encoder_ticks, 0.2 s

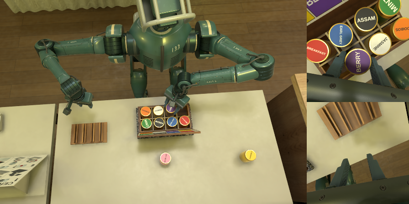R joints 136 90 -116 126 -78 106 -130, 308 -378 915, 0 0 -100, -22 -98 0, 40. L joints 122 31 -110 133 91 -59 58, 337 36 883, 25 -23 -94, -69 -72 -1, 51. Torso joints 258. Base. Camera 698 -67 1929, -36 2 -93, 5 100 0
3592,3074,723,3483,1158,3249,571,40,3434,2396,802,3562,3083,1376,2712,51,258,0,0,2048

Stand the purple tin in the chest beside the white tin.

3592,3074,722,3484,1158,3248,572,40,3416,2385,774,3568,3035,1395,2737,43,258,0,0,2048
